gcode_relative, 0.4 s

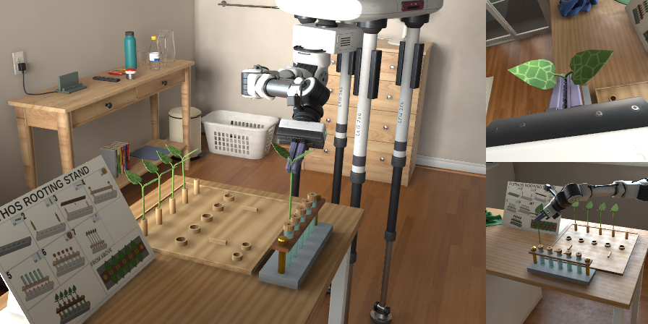R 854 514 285, 69 38 -62, 48 -88 -1, 3. Base. Camera 1785 1392 775, -62 -70 -35, -75 66 2

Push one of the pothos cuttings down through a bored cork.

G91 G1 X-0.7 Y0.3 Z-15.0 A-0.2 B0.1 C0.3 S0.1
